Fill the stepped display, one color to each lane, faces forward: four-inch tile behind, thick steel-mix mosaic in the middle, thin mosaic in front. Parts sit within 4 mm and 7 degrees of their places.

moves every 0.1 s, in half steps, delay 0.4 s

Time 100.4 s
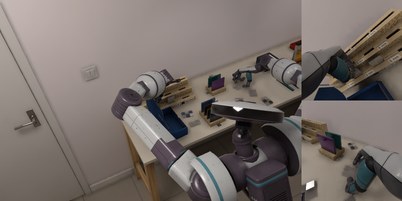C542 R622835642464589472439500579032t524522637i524594638m508554593e692764533 L478812594487598483544491411001t522454653i530433655m505432654e449713482

R496502499 L489506492506498487500
R496504499 L491508493504498488500
R496506499 L495508495504500490500
R498508500 L496508499503500494500
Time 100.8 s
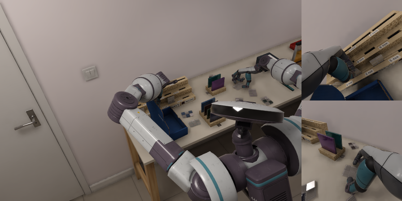C542 R621836641464589472439501579032t524522637i524594638m508554593e692764533 L477814593495599486544490411002t522454653i530433655m505432654e445715478

R500510500 L498510500
R502510500 L500508500
R500510500 L500506500
R500508500t499500500 L500508498
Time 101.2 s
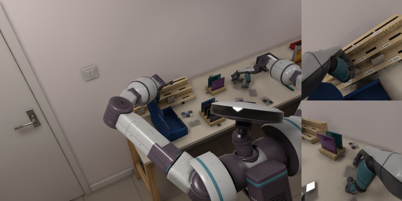C542 R620837641464589471439501579032t524522637i524594638m508554593e691764533 L475816592504599490544489411002t522454653i530433655m505432654e440718474

hold
hold
R500506500t499501499i499500499 L500502500t502486495i499510496m501505498
R500504500t500504496i501496497 L500500498t501494498i499505498m500502499
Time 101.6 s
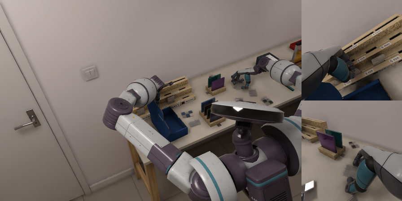C542 R620838641464589472439500579032t524522637i524594638m508554593e691765533 L475817592505599491544490411002t522454653i530433654m505432654e439719474

Rt500505496i501495497 L502498498t500501500i500499500m499500500
R500504500 L502496500m500499500
Rt500503500i500496500 L500490500m500499500
Ri500495500 L500482500t500500499i500499500m500499500e502488498
Rt500501500i499500500 L500470500500498498500t500501500i500498500m500498500e501482494
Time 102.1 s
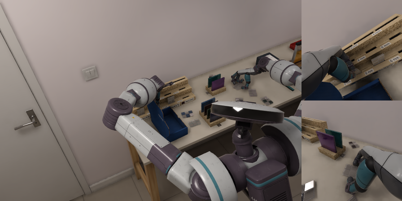C542 R620839641464589472439501579030t524523636i524593637m508554593e691765533 L475817592505599491544490411002t522455653i530433654m506432654e439719474

Rt500503499i500498499m500500499 L500458500499496496500t500505500i500493500m500493500e501480494
Rt501506498i501496498m500499496 L502446500496488487500t500509500i500489500m500490500e499480492
Rt501507498i501494498 L508442503493482479500t500511500i500487500m500488500
Rm500500496 L522450503492478474500
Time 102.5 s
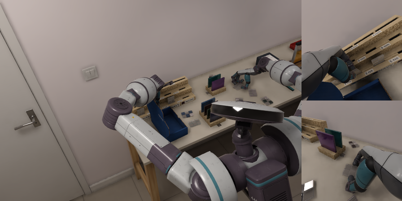C542 R620839641464589472439501579025t524526634i525589635m508554593e691766533 L475815592505599491544489411006t521457653i530431655m505430655e439717474

R498500500t500507498i501493498m500500496 L536462506492476472500t500504500
R500496500m501500496 L546470505492476472500
R500490500m501500496 L548472505492476472500m501499500e510500512
R500476500502502502500m500500496 L548472505492476472500e509498507
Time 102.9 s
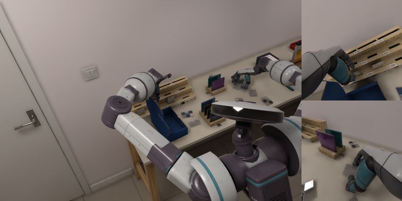C542 R620839641464589472439501579024t524527633i525589635m508554590e691766533 L477804592515598489550483415023t521464653i530421655m505421654e439714472

R500462498501506506500 L548474503492476472500e508504511
R499440496502512510500m500500496 L548474503492476470500e505508509
R489422490504514515500e540470474 L548474503492476470500
R476412484504512513500 L548472503492476472500
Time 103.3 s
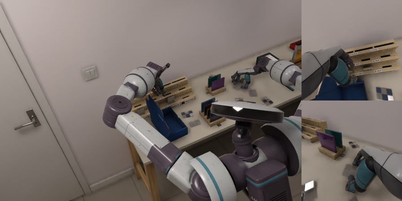C542 R620838641464589471439501579024t524527633i525589635m509554585e691765533 L487796593537592488559467426032t521468653i530416655m505416654e440714473

R463410478502508510500m500502498 L548474501492476472500
R453410475501506508500 L548476503492476470500
R453410475499506506500 L548476503492476470500
R453410475501506506500e516468486 L550474504492476470500e502506502
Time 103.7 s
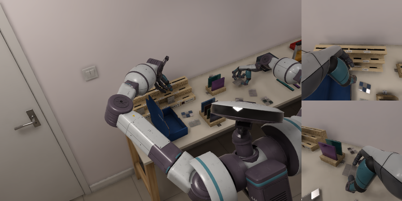C542 R619826641456587476445495583024t524527633i525589635m509554581e698761529 L498790594557582492563450440032t521469653i530416655m506416654e441715475

R452412472501506508500e514468488 L550478502492476472500e502506502
R444426467500508510500 L554490502494478473500e499512504
R437446464502510510500 L554508504494480475500e503516509
R423472460502512512500 L543516507495484481500
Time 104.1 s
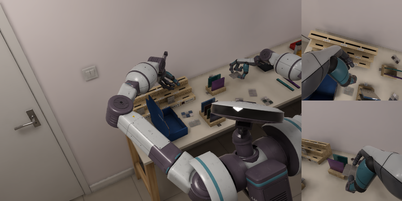C542 R609806636450584480450491586025t524527633i525589635m509556579e704755524 L510784595574567499560434455032t521469653i530416655m506416654e441717476

R412494454502514514500 L532518505496488487500
R409504449503516517500 L516510502
R409504449503516517500
R418500453504514515500e495494505
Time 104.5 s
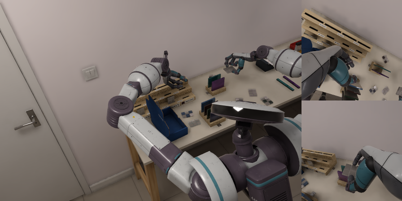C542 R597789629443581485457487589025t524527633i525589635m509556579e707749522 L522781596585552510552420469032t521469653i530416655m506416654e442719477

R428500458504512513500
R433502463504512513500
R436510466502512514500e486538512
R438508468502514514500e484552512
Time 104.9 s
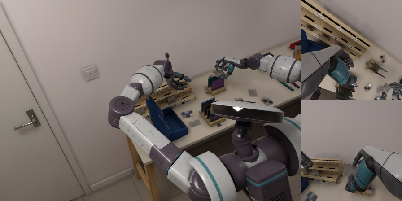C542 R577789619433574493469480593025t524527633i525589635m509556579e707749521 L526783596587547513549417474032t521469653i530416655m506416654e442721478

R438510468504514515500
R433508463505516517500
R431514461505518519500
R436514466503516517500
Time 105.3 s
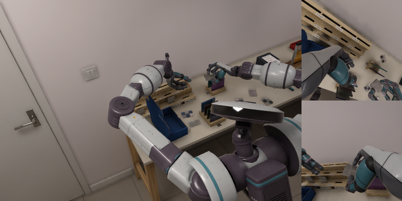C542 R561789610426567501479476595025t524527633i525589635m509556579e705752524 L526783596587547513549417473032t521469653i530416655m506416654e442721478

R451512474504514515500
R470506485
R489504494501504504500
hold
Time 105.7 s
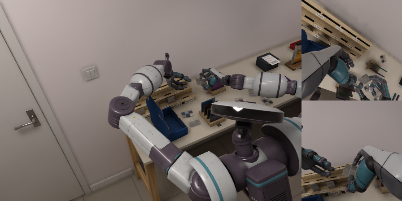C542 R547791602419558511492472596025t524527633i525589635m509556579e699767527 L526783596587547513549417473032t521469653i530416655m506416654e442721478

hold
L508510499498500498500i500501500m500501500
L518518501t500496500i500504500m500504500
L526520502498500498500i500505500m500505500
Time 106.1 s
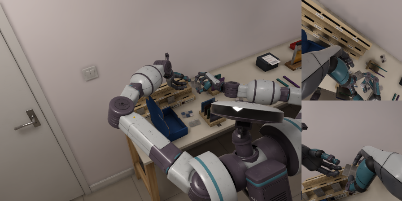C542 R539792599417552517501470595025t524527633i525589635m509556579e694776528 L526783596587547513549417473032t521469653i530416655m506416654e442721478

L528516504t500496500i500505500m500505500
L526514504t500497500i500505500m500505500
L522512503t500497500i500505500m500505500
Lt500497500i500505500m500505500
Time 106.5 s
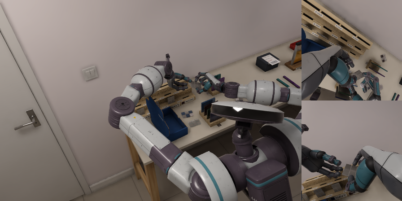C542 R539792599416552517501470595025t524527633i525589635m509556579e694776528 L528785596588546513548416474031t521468653i530417655m506417654e443722479

L504502501t500497500i500505500m500505500
Lt500496500i500505500m500505500
Lt500496500i500506500m500505500
Lt500496500i500506500m500505500
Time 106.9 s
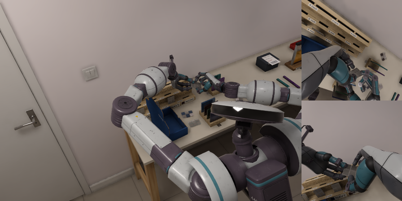C542 R540792599416552517501470595025t524527633i525589635m509556579e694776528 L534788597588546513548416474019t522463653i530424655m506423655e445724482

Lt500496501i500506500m500505500
Lt500496501m500505500
Lt500498499i499503499m500501499
Lt501491497i499506497m500502498
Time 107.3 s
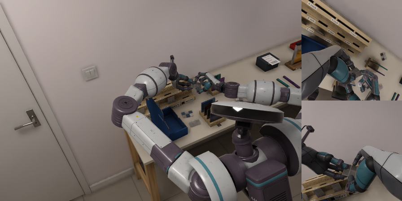C542 R539792599416552517501470595025t524527633i525589635m509556579e694776528 L534788597588546513548416474009t522459653i530430655m506429655e445724482

Lt501485494i499510495m500504497
Lt501484494i500511495
Lt501484495i500512496m500506498
hold
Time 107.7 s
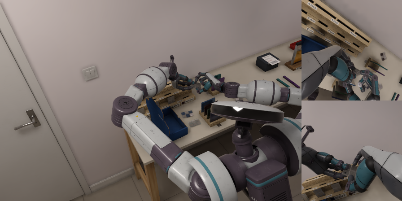C542 R540792599416552517501470595025t524527633i525589635m509556579e694776528 L534788597588546513548416474004t522458654i530434655m506433655e445724482

hold
hold
Rt501505499i501495499
Rt500502500i500498500
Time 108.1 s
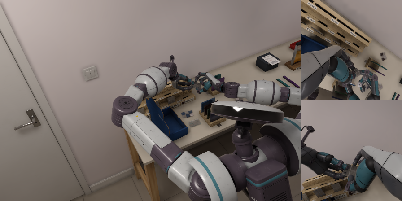C542 R539792599416552517501470595025t524527633i525589635m509556579e694776528 L534788597588546513548416474002t522455653i530434655m506433654e445724482

Rt500499500i500501500
hold
Rt500498500i500502500
hold
Rt500497501i499504501
Rt500496503i499505504
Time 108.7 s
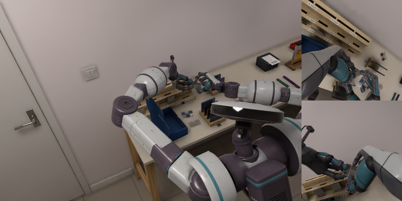C542 R540792599416552517501470595025t524527634i525589635m509556579e694776528 L534788597588546513548416474001t522456653i531435655m506434655e445724482

Ri499504503
Ri499501502m500499506
Rm500498509
Rm500499510
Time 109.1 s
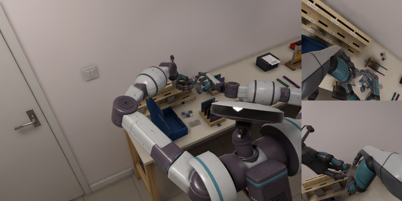C542 R539792599416552517501470595029t524524634i525592636m509556579e694776528 L534788597588546513548416474001t522456653i531435655m506434655e445724482

R502498500m500500507 L498500500
R506496499m500500505 L492496499
R514492498500502498500 L484490498
R533490495496508497500m500500502e524476488 L468480495501504506500e492482489
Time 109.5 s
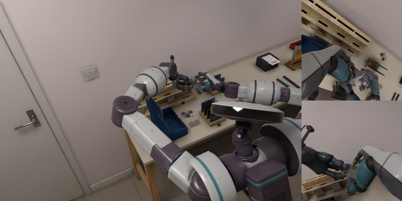C542 R539792599416552517501470595032t524521637i524595639m509554585e694776528 L534788597588546513548416474001t522456653i531435655m506434655e445724482

R552492494492514497500 L457474493502510512500e496474489
R572502493490520496500 L460476498505516521500
R586516493487526494500 L473490506506520527500
R596522495487528494500 L494498515506524529500
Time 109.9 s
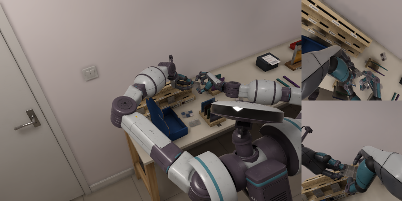C542 R542791599417553518502470595032t524521637i524594639m509554592e695775527 L532787597588546513548416474001t522456653i531435655m506434655e444724481

R600528493487528492500e551462457 L507508521506524529500
R602530494487528492500 L513514522508524530500
R600528493487528492500 L511514520507524531500
R599530491487526492500 L509514518507522531500
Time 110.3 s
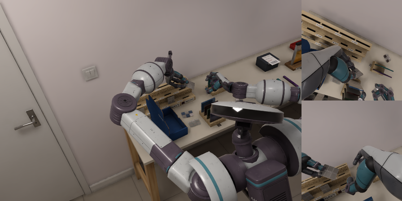C542 R559793598423557527518478596032t524521637i524594639m509554592e704770521 L523784597580560504557426464001t522456653i531435655m506434655e445718480

R600528493487526494500 L511512518508522530500
R600528493487528494500 L511514518508522530500e545478523
R600530493485528492500 L513514520508522530500
R600530493485526492500 L513514518508522530500
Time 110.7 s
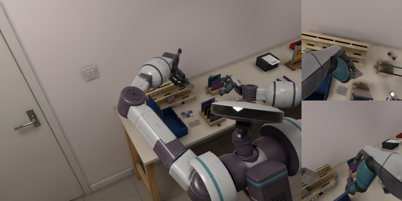C542 R581799596432564537536486592032t524521637i524594639m509554592e714763512 L525787601565576494564442450001t522456653i531435655m506434655e454715487

R600528493487526492500 L511516518508524530500
R600528493487528492500 L509514518508524530500
R600530493487528494500 L511514518508522530500
R600530493487528494500 L511516518508522530500
